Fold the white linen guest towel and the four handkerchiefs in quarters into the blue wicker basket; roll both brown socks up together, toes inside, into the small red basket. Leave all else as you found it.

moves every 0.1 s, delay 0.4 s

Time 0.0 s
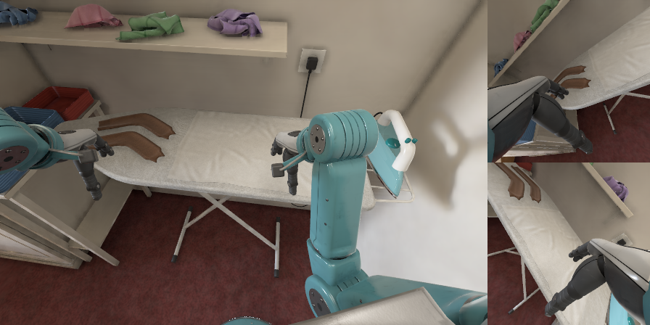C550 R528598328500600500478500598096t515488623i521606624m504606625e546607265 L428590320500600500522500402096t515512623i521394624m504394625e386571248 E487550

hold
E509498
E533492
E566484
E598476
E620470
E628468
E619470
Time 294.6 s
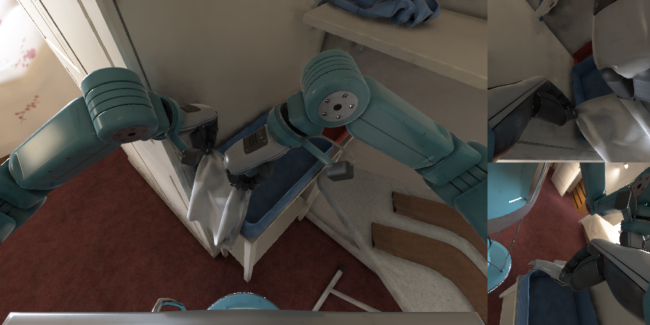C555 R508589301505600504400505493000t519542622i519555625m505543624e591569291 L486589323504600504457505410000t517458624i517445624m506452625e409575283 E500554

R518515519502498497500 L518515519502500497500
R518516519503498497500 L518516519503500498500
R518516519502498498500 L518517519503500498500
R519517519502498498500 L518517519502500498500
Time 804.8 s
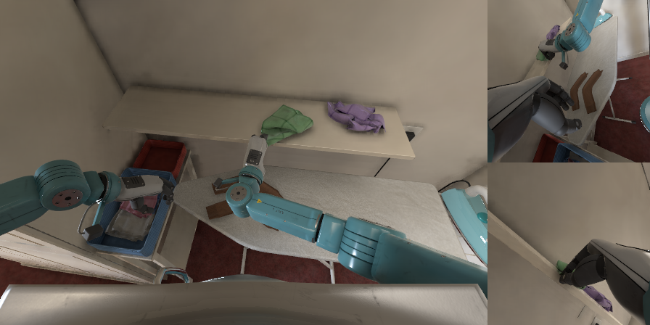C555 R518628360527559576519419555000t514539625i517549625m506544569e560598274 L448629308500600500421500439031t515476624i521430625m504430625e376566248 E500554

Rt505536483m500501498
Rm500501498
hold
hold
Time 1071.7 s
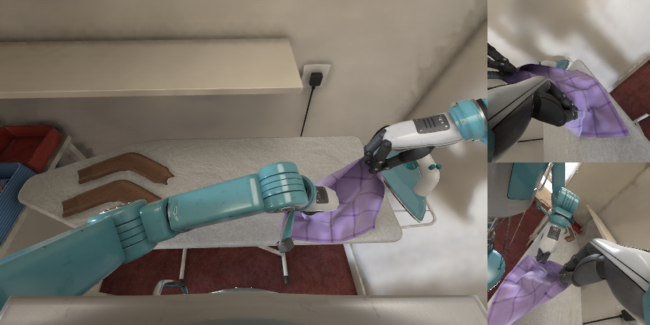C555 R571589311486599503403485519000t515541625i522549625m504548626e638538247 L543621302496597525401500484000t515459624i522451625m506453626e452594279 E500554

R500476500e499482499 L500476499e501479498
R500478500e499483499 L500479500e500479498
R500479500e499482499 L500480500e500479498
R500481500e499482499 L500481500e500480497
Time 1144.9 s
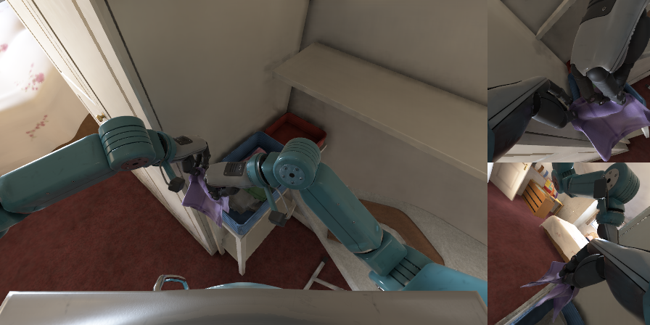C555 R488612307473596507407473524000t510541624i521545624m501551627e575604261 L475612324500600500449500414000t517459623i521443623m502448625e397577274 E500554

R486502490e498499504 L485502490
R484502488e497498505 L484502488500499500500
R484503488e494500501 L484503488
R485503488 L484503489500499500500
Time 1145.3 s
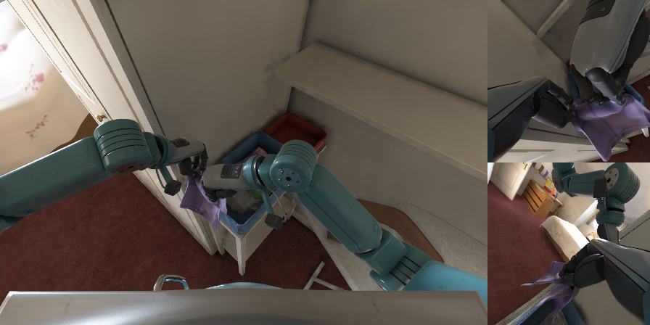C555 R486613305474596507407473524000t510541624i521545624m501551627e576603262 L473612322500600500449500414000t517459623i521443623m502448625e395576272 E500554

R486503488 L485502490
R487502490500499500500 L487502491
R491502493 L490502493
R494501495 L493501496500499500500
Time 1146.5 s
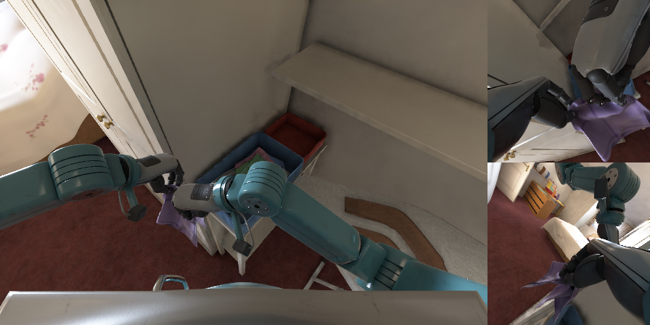C555 R474615296473596507407473523000t510541624i521545624m501551627e569604262 L460615313500600500451500413000t517459623i521443623m502448625e383570259 E500554

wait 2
R500501499 L500501500
R500506500e503505504 L499507500e501511498
R500515500e505512508 L499515500e502524496
R500522500e506518508 L500522501e503531496
R500526500e506519506 L500526501e504532496
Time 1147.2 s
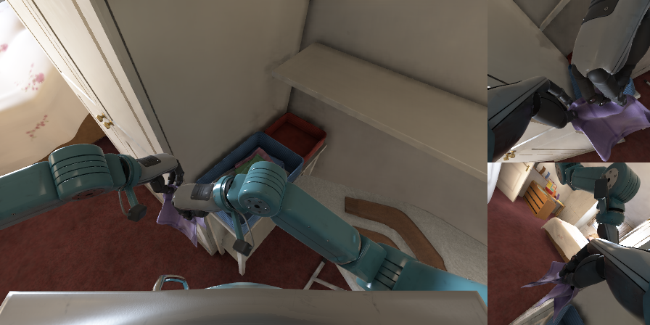C555 R474615296473596507407473523000t510541624i521545624m501551627e569604262 L460615313500600500451500413000t517459623i521443623m502448625e383570259 E500554

R500525500e506519505 L500525500e503530496
R500521500e504519505 L500521500e502527498
R500519499e503519506 L500519500e502526499
R500517500e503519507 L500516500e502526499
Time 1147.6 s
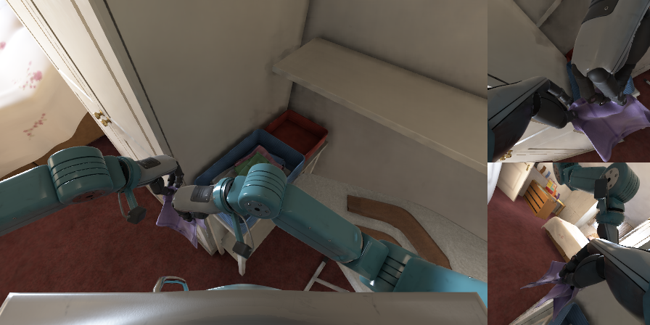C555 R474615295474596507407473523000t510541624i521545624m501551627e571605264 L460615312500600500451500413000t517459623i521443623m502448625e384574257 E500554

R500511500e502516508 L500510500e502522500
Re501507506 Le502512500
hold
R500499499
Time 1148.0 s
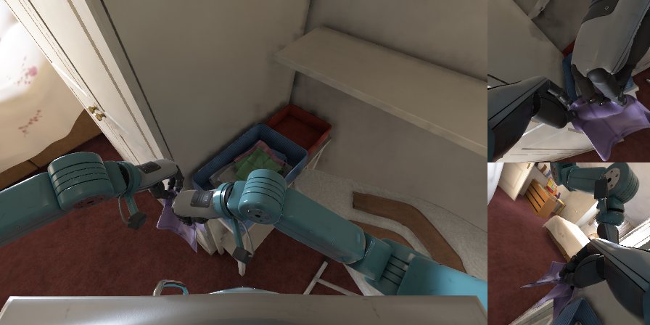C555 R474617293473596507407473523000t510541624i521545624m501551627e572604264 L460617310500600500451500413000t517459623i521443623m502448625e385578254 E500554

hold
hold
hold
R503501502500501501500 L502501502
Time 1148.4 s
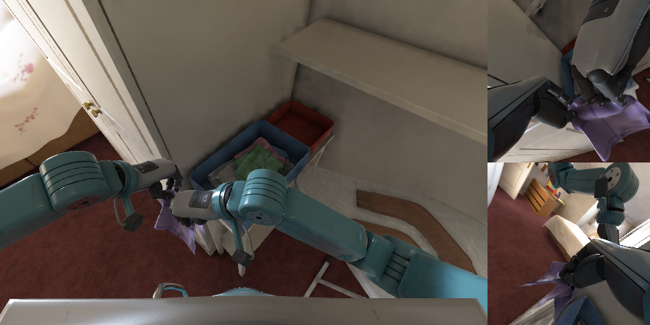C555 R474614292473596507407473523000t510541624i521545624m501551627e573602265 L460614309500600500451500413000t517459623i521443623m502448625e385578252 E500554

R505502504 L505502504
R508503506500502500500 L508503507
R510503508500503501500 L510503509501500500500
R513504510500503501500 L512503511
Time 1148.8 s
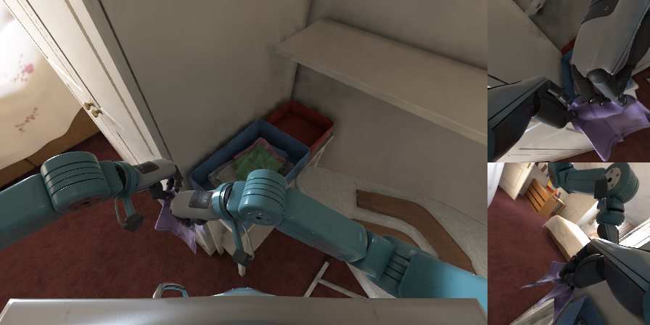C555 R474615292473596507407472523000t510541624i521545624m501551627e573602265 L460614309500600500451500413000t517459623i521443623m502448625e385578252 E500554

R515505511500504501500 L514504513
R515505512500504501500 L515505514
R514506512501504502500 L514505513501500500500
R514506512501504502500 L513505513
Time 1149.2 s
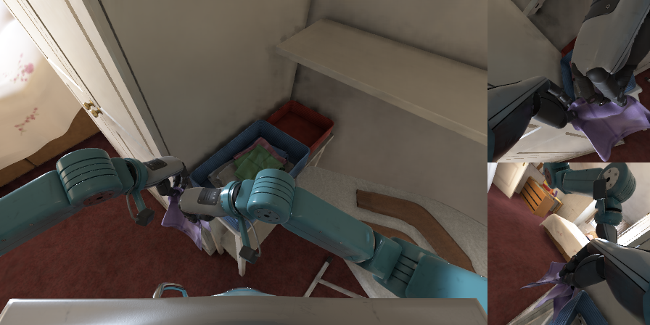C555 R477616295472596508408471527000t510541624i521545624m501551627e576602264 L464616312500600500451500413000t517459623i521443623m502448625e389581255 E500554

R514506512500504501500 L513506513
R514506513500504501500 L514505514501500499500
R514506513500504502500 L514505514
R514506513501504502500 L513506514
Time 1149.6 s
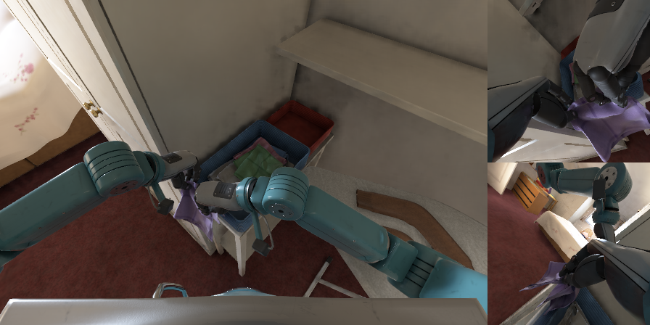C555 R483618300470595510411469532000t510541624i521545624m501551627e582602262 L470618318500600501451501413000t517459623i521443623m502448625e396586260 E500554

R513506512501505502500 L513506514501500499500
R513507512501505502500 L513506514
R513507513501504502500 L513506513501500499500
R514507513501504502500 L513506514
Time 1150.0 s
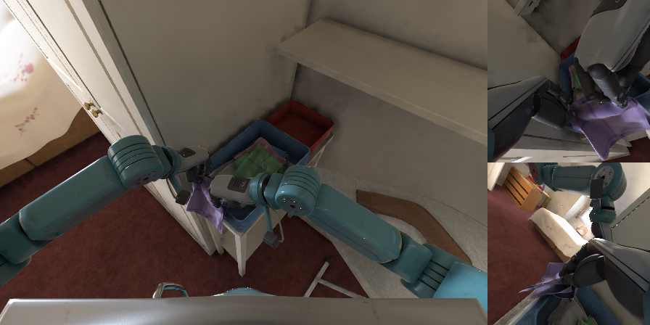C555 R489620306469594513413466537000t510541624i521545624m501551627e587601261 L477620324501600501451502413000t517459623i521443623m502448625e402589264 E500554

R514507513502505503500 L513506514
R513507513502505503500 L513506514501500499500
R513507512501504502500 L513505514502500499500
R513507512500504501500 L513505514
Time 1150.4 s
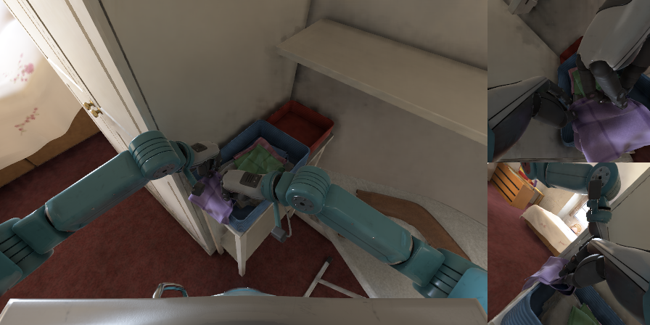C555 R495623312467593516417463542000t510541624i521545624m501551627e591600258 L483623330502600502451503413000t517459623i521443623m502448625e409591268 E500554

R513506513500503500500 L513506514
R513506513500503500500 L513506514501500499500
R513506513500503500500 L513505514
R514506513500503500500 L513505514501500499500
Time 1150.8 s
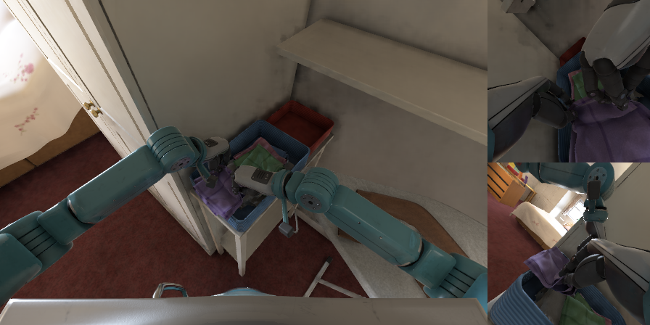C555 R500625317464591520421459546000t510541624i521545624m501551627e595599256 L488625335503600503451504413000t517459623i521443623m502448625e415592272 E500554

R513505513500503500500 L513505513
R512505512500503500500 L512504512
R510504510 L510504511501499499500
R508503508500502500500 L507503509
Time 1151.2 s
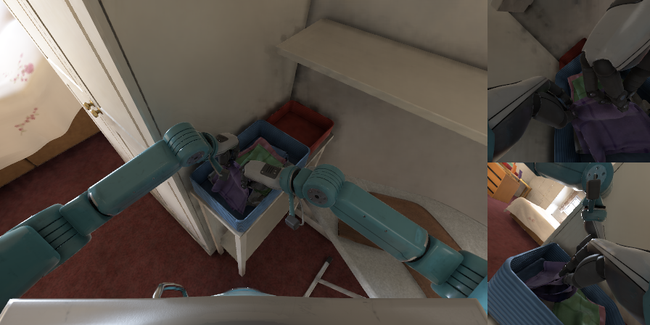C555 R506628324465591522423459549000t510541624i521545624m501551627e597598257 L494628342504600504451506413000t517459623i521443623m502448625e421592275 E500554

R505502505 L504502506501500500500
R503502502 L503501503
hold
hold
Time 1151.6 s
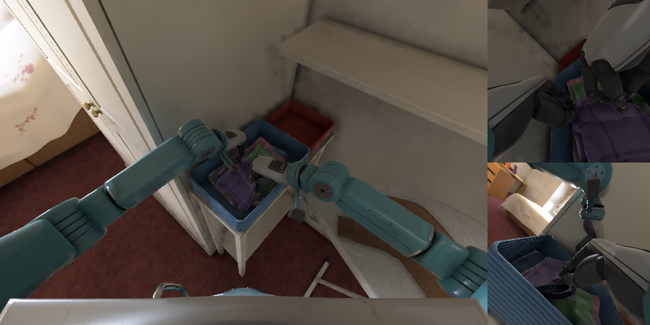C555 R511630329466591523425458552000t510541624i521545624m501551627e600596258 L499630347505600505451507413000t517459623i521443623m502448625e428592278 E500554

L499499500
R500500499500500500500
R500501500 L500500501
R501502501500501500500 L501501502
R502502502 L502502503500500499500
R503503502499501499500 L503502503
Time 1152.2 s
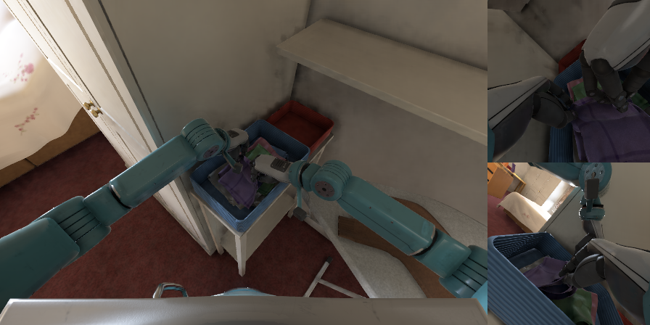C555 R512631330466591524426458553000t510541624i521545624m501551627e600596258 L500631348505600506451508413000t517459623i521443623m502448625e429592279 E500554

R503503503499501499500 L503502503
R503503503500501499500 L503503503501500500500
R503504502500502499500 L503503503501500499500
R503504502 L503503502
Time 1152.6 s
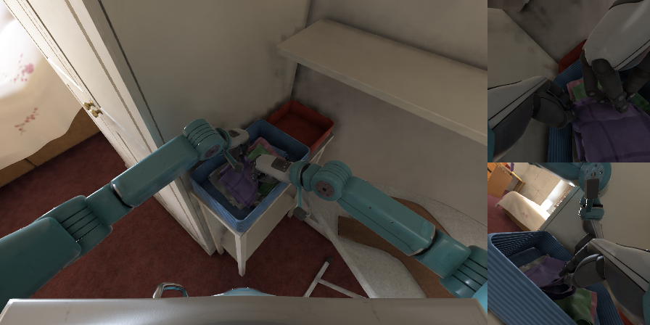C555 R513631331466591524426458553000t510541624i521545624m501551627e600596258 L501631349506600506451508413000t517459623i521443623m502448625e430592279 E500554

R502504503499501499500 L502503503
R503504503499501499500 L503504503
R502504503499502499500 L503504503501500499500
R503504502 L503504503
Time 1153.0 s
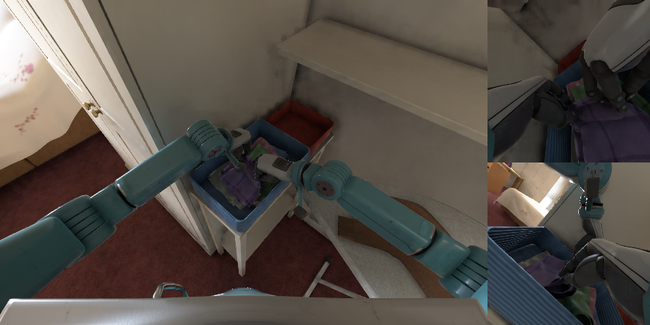C555 R514632332467591525427459555000t510541624i521545624m501551627e600596258 L503632350506600506451509413000t517459623i521443623m502448625e432592279 E500554

R502504502 L502504503
R503505502500501499500 L502504503
R502505502500502499500 L502504503
R502505502 L502505502
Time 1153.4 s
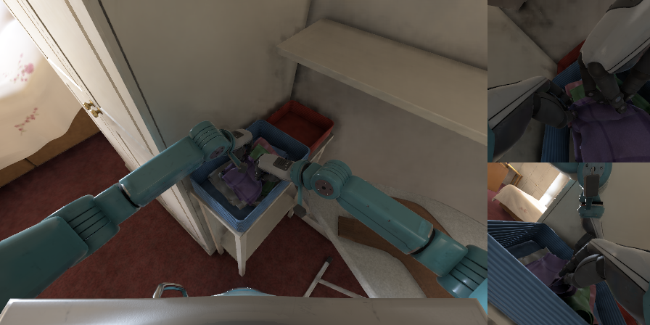C555 R515634333469592524428461557000t510541624i521545624m501551627e599596259 L504634351507599507451510413000t517459623i521443623m502448625e433592279 E500554

R502505502499502500500 L502505502
R503505502 L502505502
R502504501499501499500 L501504502
R501503501 L500503502
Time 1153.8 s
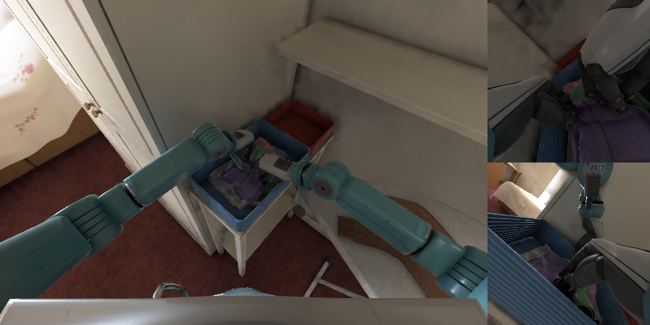C555 R516636334470592525428461558000t510541624i521545624m501551627e599596258 L505636352507599507451510413000t517459623i521443623m502448625e435592280 E500554

hold
L500500501
hold
hold
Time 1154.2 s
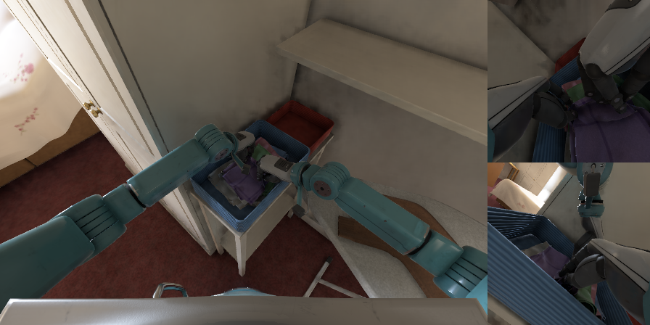C555 R517638335471593524429462559000t510541624i521545624m501551627e598597258 L506638353507599507451510413000t517459623i521443623m502448625e436592280 E500554

Ri497483490
Rt508526489i498488494m503489494 Lt501480491i499510496m503507496
Rt507509496i499504500m502499497 Lt500496498i499501500m502497499
Rt506494499i500514502m503509498 L499500500t498511502i500493502m501488500
Rt506490500i501516501m503511499 Lt498514502i500491502m500488499
Rt507488501i501516501m502509499 Lt498516502i501490502m500488500
Rt503492501i500508500m501505500 Lt499508500i500496500m500495500
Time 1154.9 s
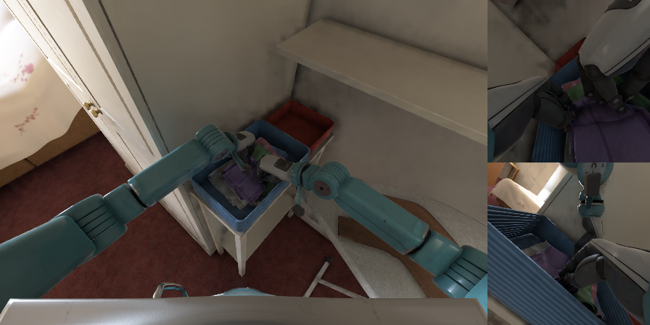C555 R517638335471593524429463560000t509541624i521545624m501551627e598597259 L506638353507599507451510413000t517459623i521443623m502448625e436592280 E500554

Rt501498500i500502500m500501500 Lt500502500i500499500
Rm500499500
Rt499503500m499500500
Rt500507499i500497499m500499499 L501500499
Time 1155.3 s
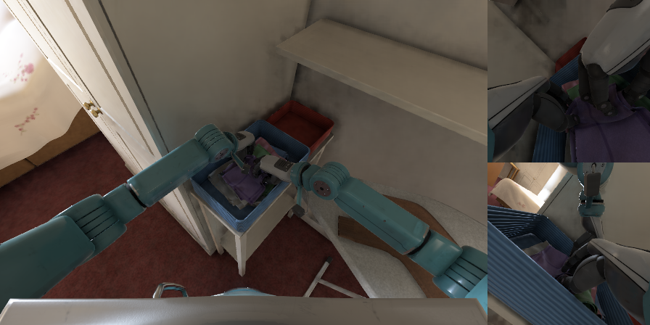C555 R517639335472593524429463560013t515533624i521561625m504562625e598597258 L506638353507599507451510413020t515470624i521435626m504436625e436592280 E500554

Rt500511497i500494498m500497499
Rt501511497
Rt500506498
Rt500501500i499500500
Rt500497501i500501501 L500500499
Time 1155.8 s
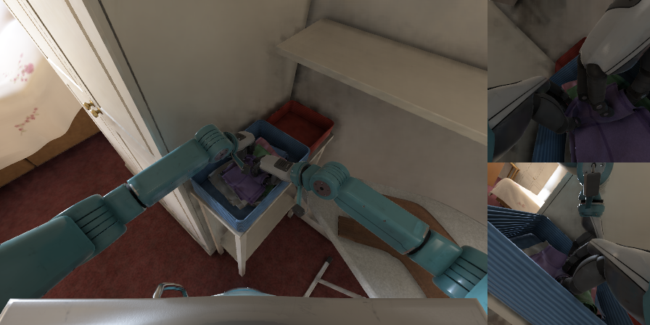C555 R517638335472593524429463560014t515533624i521562625m504563625e598597259 L506638353507599507451510413024t515473624i521434626m504434625e436592280 E500554

Rt500496501i500502501m500501500
Rt500496502m500501501
Rt499496502i500502501
hold
hold
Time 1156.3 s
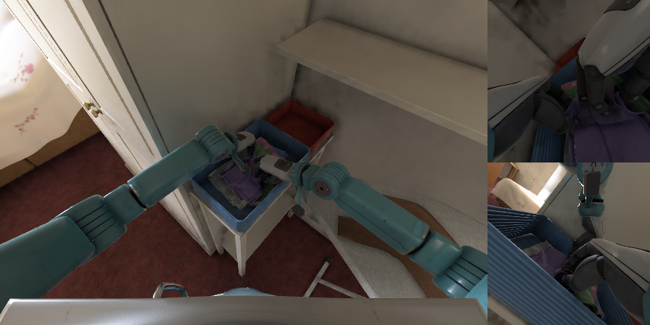C555 R517638335471593524429463560004t516541622i521559624m504560624e598597258 L506638353507599507451510413024t515473624i521434626m504434625e436592280 E500554

Rm500499500
Ri500499500
R501499500 L500499500
R502498498500501499500 L500496500
R503496497499501498500 L500493500
R505495494498502498500 L500489500
R507492494497502497500 L499487500
R508490493497502497500 L499486500
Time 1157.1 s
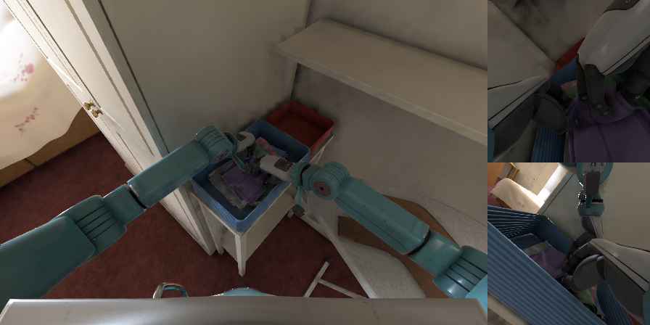C555 R517638335471593524429463560010t515536624i521561625m504560625e598597258 L506638353507599507451510413024t515473624i521434626m504434625e436592280 E500554

R508488492498502497500 L499487498499501501500
R507487492499502498500 L498490495499502501500
R506486493t500496500i500502500m500502500 L496492493499503501500
R506485493500501500500 L494493491499503502500
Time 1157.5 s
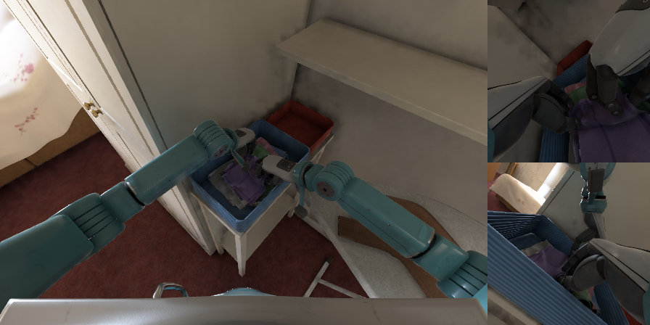C555 R519637333474594523429466562009t515536624i521560625m504560625e599597257 L506635353508599507451510413024t515473624i521434626m504434625e435592280 E500554

R506484494 L494494489499503502500e488497501
R506484493499501500500 L493495487498503502500e487498499
R506485493499502500500 L492494488e489499498
R507487493 L492494488499502501500
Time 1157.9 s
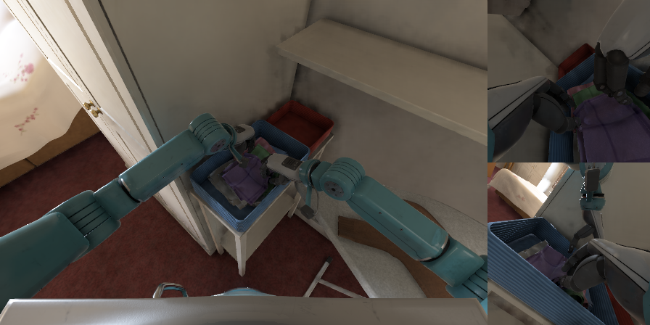C555 R523631330478595521430470565009t515536624i521560625m504560625e602596254 L505630351507600506450509414024t515472624i521434626m504434625e433591281 E500554

R508489493500501500500 L493494488499502501500
R508489492500502500500 L493494488499502501500
R509490491500502500500 L492494487499501501500
R509490491500502500500 L491494487498501501500
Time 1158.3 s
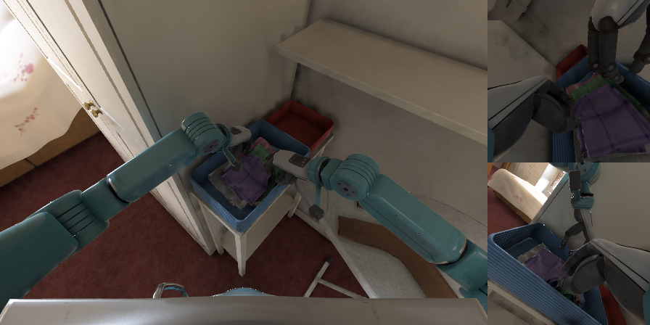C555 R526623326479595521432470567015t515532624i521562625m504562625e606594253 L502626346504600504446506416024t515472624i521434626m504434625e428590281 E500554

R509491491500502500500 L492494487
R510492490500502500500 L491495487499501501500
R511492490500502500500 L491495486
R511493489500502500500 L491494486499501501500
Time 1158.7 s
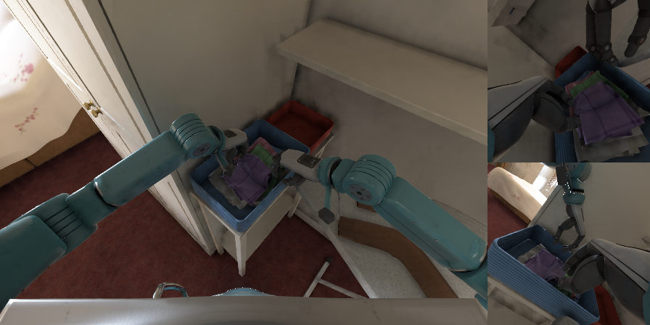C555 R529619323479595521433470568015t515532624i521562625m504562625e610593250 L498624340503600503443504418024t515472624i521434626m504434625e423590279 E500554

R510493490500502500500 L491494486
R509494491 L491495487499501501500
R509496492500501499500 L492496489
R507498493 L494497492499500501500
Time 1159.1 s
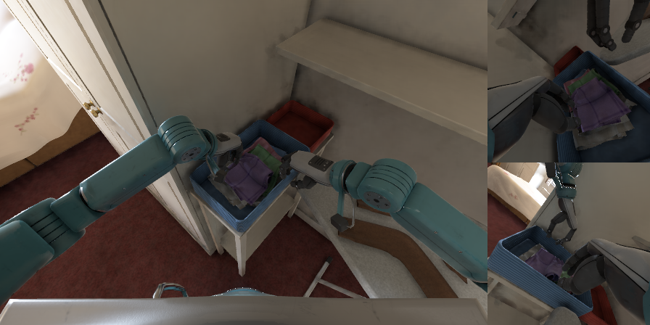C555 R533615319480595522435470570015t515532624i521562625m504562625e614590246 L495622335502600502442503418024t515472624i521434626m504434625e419590276 E500554

R504499496500501500500 L496498495
R502499499 L498499498
hold
hold
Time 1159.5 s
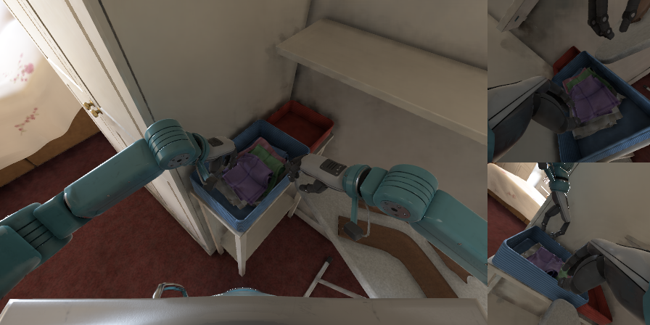C555 R538612315480595523437470571015t515532624i521562625m504562625e618587242 L491619329501600501441501419024t515472624i521434626m504434625e414589274 E500554

R502500499499500500500 L497498497500501500500
R504499499499500499500 L492496493500503500500
R506498498499499499500 L486494490500504500500
R508496498498499499500 L481493487500505500500
